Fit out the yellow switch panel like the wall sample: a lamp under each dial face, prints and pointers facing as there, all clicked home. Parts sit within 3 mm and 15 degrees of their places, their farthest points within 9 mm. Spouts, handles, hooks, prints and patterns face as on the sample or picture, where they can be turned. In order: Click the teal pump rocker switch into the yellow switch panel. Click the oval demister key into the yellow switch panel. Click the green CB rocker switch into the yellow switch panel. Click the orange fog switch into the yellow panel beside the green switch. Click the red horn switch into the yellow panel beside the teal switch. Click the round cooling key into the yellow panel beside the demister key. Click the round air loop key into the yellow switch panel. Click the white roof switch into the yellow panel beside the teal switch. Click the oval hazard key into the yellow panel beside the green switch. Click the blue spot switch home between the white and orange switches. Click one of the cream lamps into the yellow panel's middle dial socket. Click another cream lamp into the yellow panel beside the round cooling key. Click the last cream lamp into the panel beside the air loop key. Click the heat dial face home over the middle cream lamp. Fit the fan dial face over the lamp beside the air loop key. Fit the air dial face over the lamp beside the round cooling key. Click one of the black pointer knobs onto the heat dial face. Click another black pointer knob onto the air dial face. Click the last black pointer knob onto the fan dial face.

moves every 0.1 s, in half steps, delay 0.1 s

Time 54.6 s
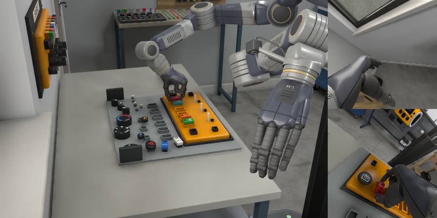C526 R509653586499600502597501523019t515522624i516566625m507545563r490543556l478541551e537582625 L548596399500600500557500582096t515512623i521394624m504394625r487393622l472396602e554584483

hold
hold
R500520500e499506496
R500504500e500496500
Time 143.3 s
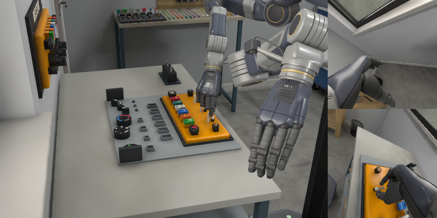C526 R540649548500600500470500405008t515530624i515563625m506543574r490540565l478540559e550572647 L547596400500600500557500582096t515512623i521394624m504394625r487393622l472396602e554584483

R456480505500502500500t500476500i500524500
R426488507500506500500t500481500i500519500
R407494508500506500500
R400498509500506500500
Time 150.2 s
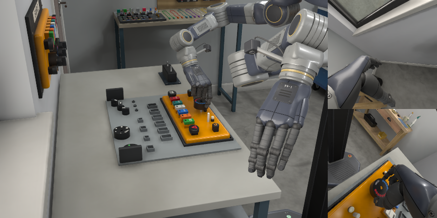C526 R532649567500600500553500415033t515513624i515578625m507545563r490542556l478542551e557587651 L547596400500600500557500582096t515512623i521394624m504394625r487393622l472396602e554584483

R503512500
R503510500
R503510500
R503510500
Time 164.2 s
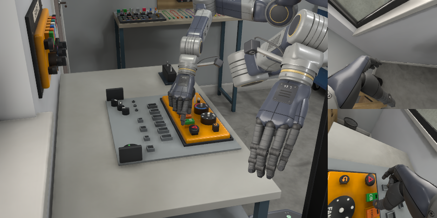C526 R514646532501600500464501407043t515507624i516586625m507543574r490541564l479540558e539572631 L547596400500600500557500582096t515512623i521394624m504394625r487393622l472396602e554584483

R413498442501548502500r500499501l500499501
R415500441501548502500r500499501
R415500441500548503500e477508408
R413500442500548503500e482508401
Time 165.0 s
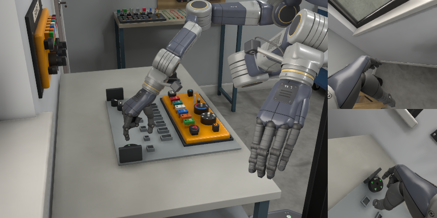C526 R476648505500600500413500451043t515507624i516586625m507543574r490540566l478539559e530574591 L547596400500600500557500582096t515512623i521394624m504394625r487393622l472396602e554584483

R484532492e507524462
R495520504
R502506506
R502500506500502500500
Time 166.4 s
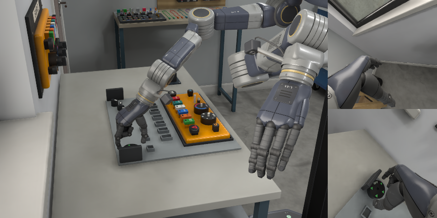C526 R472653503500600500409500459043t515507624i516586625m507543574r490540566l478539559e532579582 L547596400500600500557500582096t515512623i521394624m504394625r487393622l472396602e554584483

R500522503
R501526502
R501520502
R501510502
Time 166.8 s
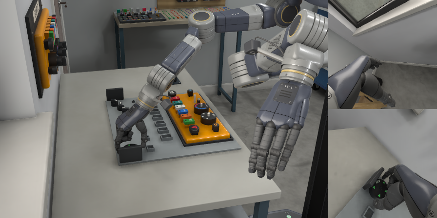C526 R472658503500600500409500459043t515507624i516586625m507543574r490540566l478539559e532582581 L547596400500600500557500582096t515512623i521394624m504394625r487393622l472396602e554584483

hold
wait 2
Rt500505500i499495500
hold
Ri500495500
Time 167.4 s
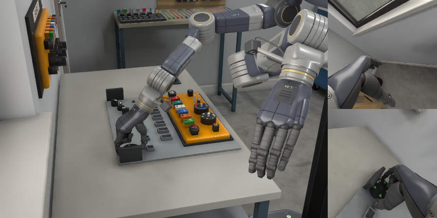C526 R471659503500600500409500459041t515508624i515585625m507543574r490540566l478539559e532583580 L547596400500600500557500582096t515512623i521394624m504394625r487393622l472396602e554584483

Rt500504500i500495500
Ri500495500
Rt501502500i501497500
Rt501510499i501490499m500500498r500500498l501501499
Rt501518498i502483497m500500497r500500497l501500497
R502490503t501520497i502481496m500500497r500500497l501500497
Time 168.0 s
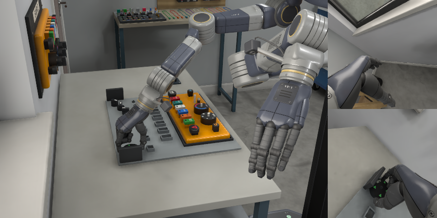C526 R471659503500600500409500459034t515512624i515579626m507543573r490540565l479539559e532583580 L547596400500600500557500582096t515512623i521394624m504394625r487393622l472396602e554584483

R502476503498498501500t501522497i502479496m500500497r500500497l501500497
R508454511498494501500m500500497r500500497
R519432526500484500500m500500497r500500497l500500498e487460547
R530426545500470500500t502522496m500500497r500500497l500500498e490452581
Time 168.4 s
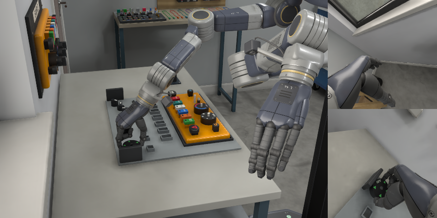C526 R472654504500600500410500457033t515513624i515578625m507543569r490540561l479539555e531580583 L547596399500600500557500582096t515512623i521394624m504394625r487393622l472396602e554584483

R544440567500454500500
R556460583500444500500m500500497r500501497l500501498
R561478590499438498500
R562490591500436497500e528526609
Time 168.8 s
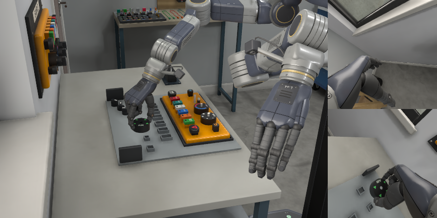C526 R481641517499600500428499431032t515514624i515578625m507543566r490540558l479540553e531572606 L547596400500600500557500582096t515512623i521394624m504394625r487393622l472396602e554584483

R562496591502436499500m500501498r500501499l500501499e536532600
R563498590500436500500e540544585
R564500587499434498500e543548573
R562498588499434498500m500501500r499501499l500501499e541538559
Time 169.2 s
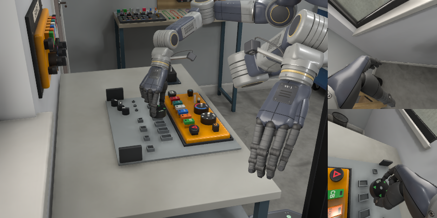C526 R494640537499600501469500405033t515514624i515578625m507544563r490541557l478541551e539579630 L547596400500600500557500582096t515512623i521394624m504394625r487393622l472396602e554584483

R563500590499434498500e541532552
R563500590499436498500e535524541
R562500588502436499500e530510535
R562500588502434499500e526504528
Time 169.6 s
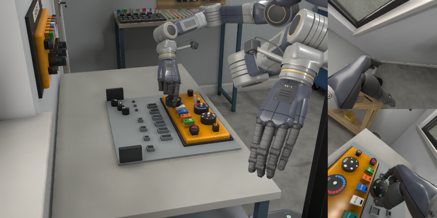C526 R507639557499600499518500402033t515514624i515578625m507545563r490542556l478542551e548585642 L547596400500600500557500582096t515512623i521394624m504394625r487393622l472396602e554584483

R563500590502434499500e527504527
R561502587500438497500e525502524
R557502582500440497500e520494520
R546508566502452499500e517494517
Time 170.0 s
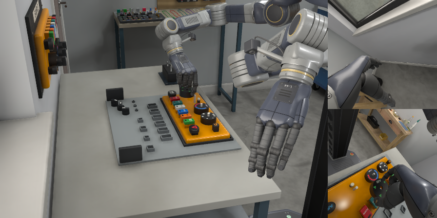C526 R521639576499600499562500421033t515514624i515578625m507545563r490542556l478542551e555586650 L547596400500600500557500582096t515512623i521394624m504394625r487393622l472396602e554584483

R530516540502470499500
R516522518502486499500
R506524505
R501522502
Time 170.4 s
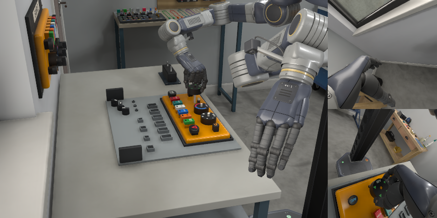C526 R528643586499600499579500439033t515514624i515578625m507545563r490542556l478542551e559586652 L547596400500600500557500582096t515512623i521394624m504394625r487393622l472396602e554584483

R500518500
R502512499
hold
hold
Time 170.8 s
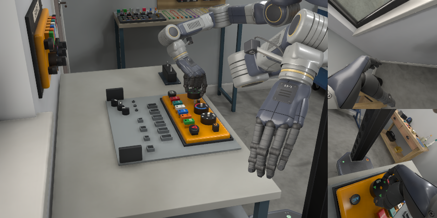C526 R527647587499600500579500439033t515514624i515578625m507545563r490542556l478542551e559589652 L547596400500600500557500582096t515512623i521394624m504394625r487393622l472396602e554584483

R503498500
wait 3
R502498499
hold
hold
R502500499
hold
hold
R504502499502500499500
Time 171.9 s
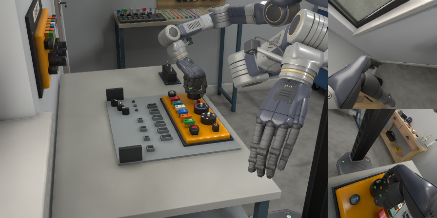C526 R527647586499600500579500439033t515514624i515578625m507545563r490542556l478542551e558589652 L547596400500600500557500582096t515512623i521394624m504394625r487393622l472396602e554584483

R506506501502502499500
R504510499
R503510498
R502510499
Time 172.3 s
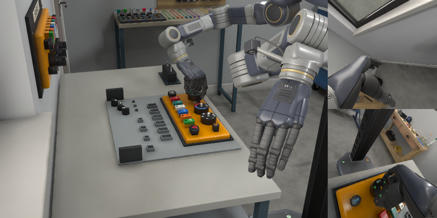C526 R528649586500600501579500438033t515514624i515578625m507545563r490542556l478542551e559589652 L547596400500600500557500582096t515512623i521394624m504394625r487393622l472396602e554584483

R503510500
R503512500e495500496
R503512500
R502510499
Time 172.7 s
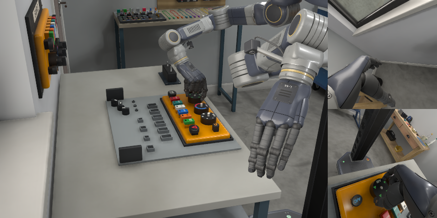C526 R528652586500600501579500438033t515514624i515578625m507545563r490542556l478542551e559590651 L547596400500600500557500582096t515512623i521394624m504394625r487393622l472396602e554584483

R502508499
R503504500
hold
hold
R502504499t504530493i503471493r500501500
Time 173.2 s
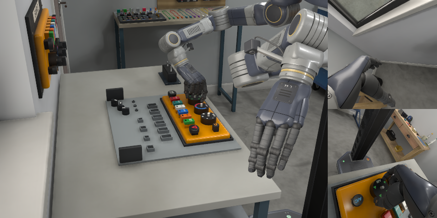C526 R528653586500600501579500438033t515513624i515578625m507545563r490542556l478542551e559591651 L547596400500600500557500582096t515512623i521394624m504394625r487393622l472396602e554584483

R502508499t504532492i503469492
R503514500t503533492
R503518500
R502524499
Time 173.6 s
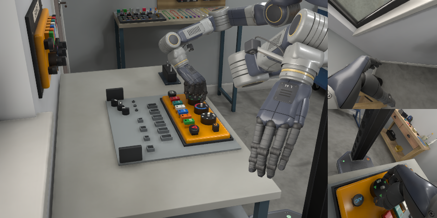C526 R528654586500600500579500438033t515514624i514578625m507545563r490543556l478542551e559591651 L547596400500600500557500582096t515512623i521394624m504394625r487393622l472396602e554584483

R502528499
R500528500
hold
hold
R500516500
